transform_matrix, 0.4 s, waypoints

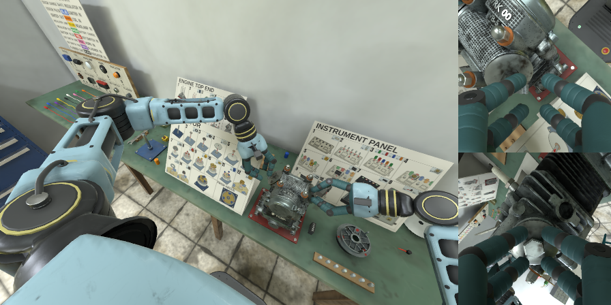R 452 -59 1013, -2 84 -54, -72 -39 -57, 13, tips 19 -14 131, 19 15 131, -19 14 131, -19 -14 131. L 440 112 1017, -4 -49 -87, -70 63 -32, 14, tips 19 14 131, 19 -16 132, -19 -14 131, -19 14 131. Base. Head 31 49. Camera 119 39 1465, 56 34 -75, 52 -85 0
right matrix: 0.692 -0.722 -0.020 0.452 -0.381 -0.388 0.839 -0.059 -0.614 -0.573 -0.543 1.013; gripper: 0.013; thumb: 0.019 -0.014 0.131; index: 0.019 0.015 0.131; middle: -0.019 0.014 0.131; ring: -0.019 -0.014 0.131
left matrix: -0.710 -0.703 -0.037 0.440 -0.601 0.632 -0.489 0.112 0.368 -0.325 -0.871 1.017; gripper: 0.014; thumb: 0.019 0.014 0.131; index: 0.019 -0.016 0.132; middle: -0.019 -0.014 0.131; ring: -0.019 0.014 0.131
base: 0.000 0.000 0.000
head: 0.548 0.850

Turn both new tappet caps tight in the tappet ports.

right matrix: 0.693 -0.721 -0.025 0.452 -0.378 -0.392 0.839 -0.056 -0.614 -0.572 -0.544 1.010; gripper: 0.012; thumb: 0.019 -0.014 0.132; middle: -0.019 0.015 0.132; ring: -0.019 -0.015 0.132
left matrix: -0.712 -0.701 -0.036 0.442 -0.597 0.632 -0.494 0.112 0.369 -0.331 -0.869 1.020; gripper: 0.013; index: 0.019 -0.015 0.132
